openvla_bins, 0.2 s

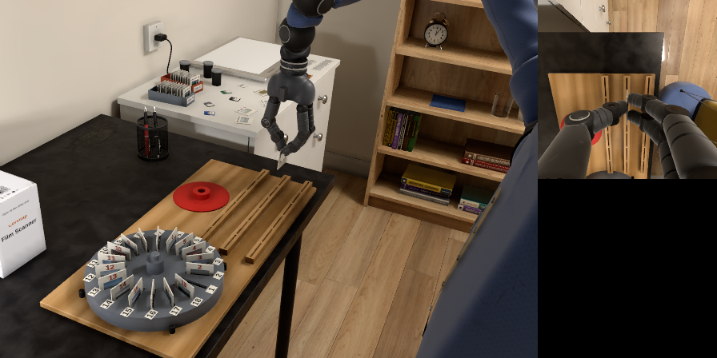R 40 -83 1295, -8 86 50, 89 28 -36, 0, tips 0 -10 176, 15 9 177, -15 10 177. Camera 700, 7 -87 -50

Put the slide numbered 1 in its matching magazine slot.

116 140 100 124 153 143 0 128 128 128 128 128 128 128 128 128
